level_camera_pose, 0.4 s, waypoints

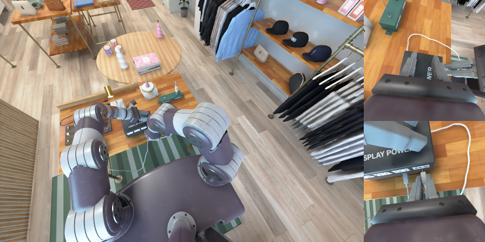R -196 827 420, -24 82 52, 91 0 42, 12. L -231 778 501, 68 66 31, 41 0 -91, 40. Base. Camera 1666, 0 86 51, 100 0 0
R451707355476582552591500542012 L442694375568566531541500409040 B500500500

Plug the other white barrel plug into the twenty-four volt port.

R449706359476581553591500541000 L443698374568567531541501409040
